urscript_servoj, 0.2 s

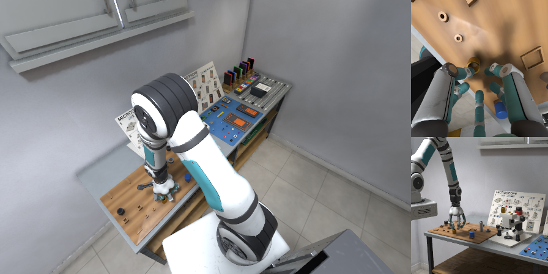R joints -22 35 128 0 16 88, 419 150 66, 0 0 -100, 41 -91 0, 42, tips 0 -29 147, 28 -9 147, 17 23 146, -17 24 146, -28 -9 147. Torso joints 721. Base. Camera 10 151 904, 58 -32 -75, -48 -88 0
servoj([-0.3920, 0.6113, 2.2414, 0.0038, 0.2862, 1.5399])
rq_move(187)
set_thumb([0.000, -0.029, 0.147])
set_index([0.028, -0.009, 0.147])
set_middle([0.017, 0.023, 0.146])
set_ring([-0.017, 0.024, 0.146])
set_little([-0.028, -0.009, 0.147])
set_torso([0.721])
set_base([0.000, 0.000, 0.0000])

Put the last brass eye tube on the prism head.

servoj([-0.4039, 0.6585, 2.2252, 0.0196, 0.2536, 1.5368])
set_thumb([0.000, -0.030, 0.146])
set_middle([0.018, 0.023, 0.146])
set_little([-0.029, -0.009, 0.146])
